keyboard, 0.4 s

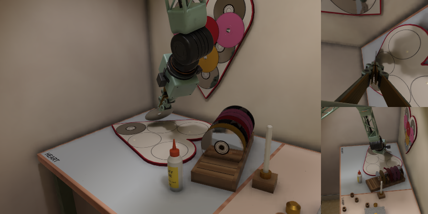R -7 304 900, -26 71 66, 25 71 -66, 0. Camera 411, -2 32 95, 100 6 0

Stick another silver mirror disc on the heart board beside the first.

> f6 s1 z18
